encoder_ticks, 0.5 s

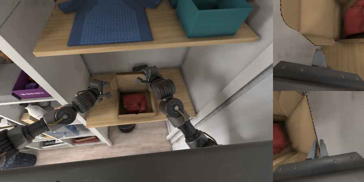R joints 9 7 -31 115 15 -57 -78, 591 -98 284, 86 24 -45, 47 -2 88, 10. L joints 29 36 -67 109 11 -46 -42, 582 124 216, 80 -34 -50, -46 19 -87, 0. Torso joints 940. Base. Head -6 57. Camera 140 -8 823, 53 -5 -85, -10 -99 0
2150,2131,1694,3360,2217,1396,1161,10,2381,2454,1282,3286,2174,1521,1568,0,940,0,0,2048,1983,2700

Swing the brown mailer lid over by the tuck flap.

2148,2133,1694,3359,2216,1403,1162,4,2381,2454,1282,3286,2175,1521,1567,0,940,0,0,2048,1981,2701
